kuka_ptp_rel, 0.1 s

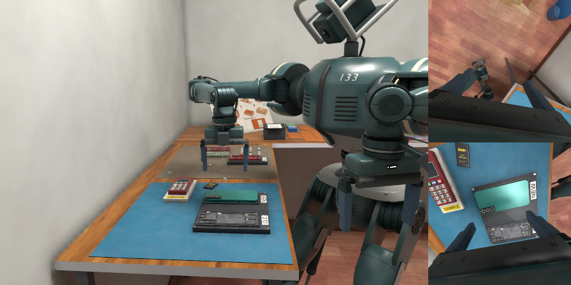R joints 90 53 -90 128 -90 91 25, 349 -181 129, 0 -1 -100, -76 65 0, 110. L joints 98 73 -94 125 -86 92 -64, 360 298 150, 0 0 -100, 90 -43 0, 110. Torso joints 376. Base. Camera 883 583 429, -53 -81 -23, -83 55 -4

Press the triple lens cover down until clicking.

END
